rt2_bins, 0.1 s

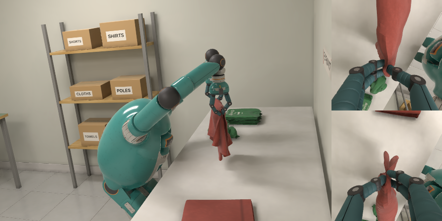R 488 -126 323, 0 0 -100, -94 -35 0, 0, tips 0 -8 143, 12 8 145, -12 8 145. L 415 105 321, 0 1 -100, -94 -34 0, 0, tips 0 7 142, 12 -9 145, -12 -10 145. Base. Camera 819 -1699 809, -34 90 -27, 94 33 -11

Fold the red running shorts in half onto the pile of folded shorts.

0 126 128 128 128 127 124 255 128 128 128 128 128 128 128 128 128 130 129 128 128 128 122 255 128 128 128 128 128 128 128 128 128 128 128 128
